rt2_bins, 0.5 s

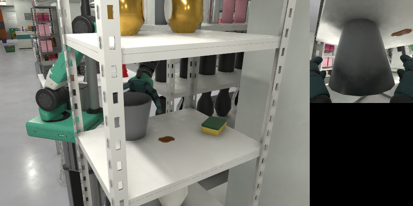R 269 492 96, 88 0 -48, 0 100 0, 126, tips 18 -94 133, 18 94 134, -18 94 134, -18 -94 134. Camera 999 774 396, -90 -25 -35, -26 96 0

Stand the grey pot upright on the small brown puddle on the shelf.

0 135 128 129 128 127 127 0 128 128 128 128 128 128 128 128 128 128 128 128
